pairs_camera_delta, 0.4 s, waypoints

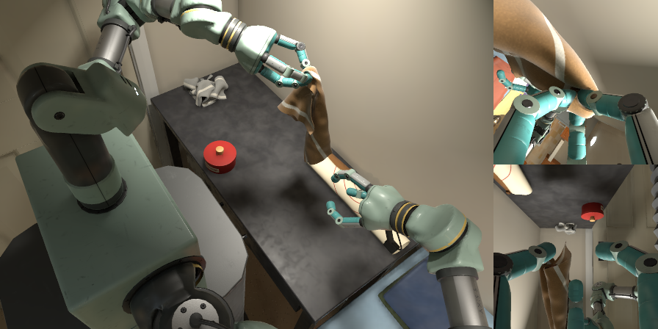R 202 60 782, -50 -21 84, -86 -3 -52, 50, tips 0 -33 147, 28 16 147, -28 16 147. L 118 -172 724, 87 48 8, 48 -87 8, 0, tips 0 10 144, 6 -2 143, -8 -3 143. Base. Camera 1732, 2 -60 -80

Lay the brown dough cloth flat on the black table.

R: position x=-12 y=-38 z=-10 rotation rx=+13.7 ry=-19.3 rz=+18.6 grip=-3 thumb thumb_x=+0 thumb_y=+1 thumb_z=+0 index index_x=+0 index_y=-1 index_z=+0 middle middle_x=+1 middle_y=-1 middle_z=+0 | L: position x=+0 y=+0 z=+0 grip=+5 thumb thumb_x=+0 thumb_y=-15 thumb_z=-9 index index_x=-17 index_y=+9 index_z=-13 middle middle_x=+20 middle_y=+10 middle_z=-14
